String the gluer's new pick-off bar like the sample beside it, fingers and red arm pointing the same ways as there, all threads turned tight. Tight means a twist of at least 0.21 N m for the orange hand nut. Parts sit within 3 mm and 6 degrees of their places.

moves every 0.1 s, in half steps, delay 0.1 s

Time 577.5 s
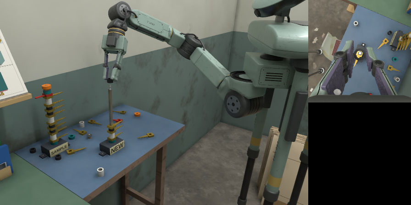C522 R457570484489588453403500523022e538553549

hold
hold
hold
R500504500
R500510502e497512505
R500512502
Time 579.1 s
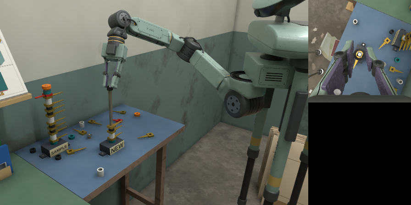C522 R457577484489587453403500523022e538557551

hold
hold
R500506500
R500534500
R500568500
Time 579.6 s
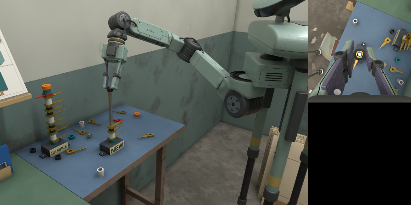C522 R457579484489588453403500523022e538558551

R500600500
R500616500
R500614500
R500598500
R500568500e500536510
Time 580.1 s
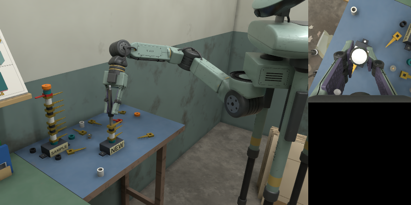C522 R457608484489587453403500523022e540569557

R500536502500500500517
R502514501
R500504500
hold
R500500500
